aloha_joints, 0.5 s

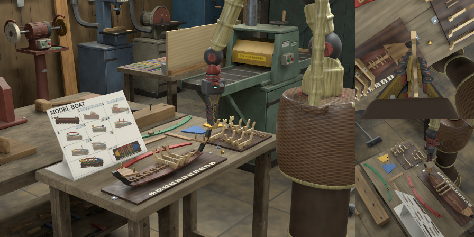R joints -27 15 37 107 -2 20 56, 434 199 162, 0 -1 -100, -47 -88 1, 7. Torso joints 413. Camera -837 1945 828, 62 -73 -29, -77 -64 0
[-0.463, 0.269, 0.643, 1.872, -0.035, 0.355, 0.980, 0.06, 0.413]

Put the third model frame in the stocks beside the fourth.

[-0.650, 0.436, 0.592, 1.665, -0.010, 0.442, 0.771, 0.00, 0.413]
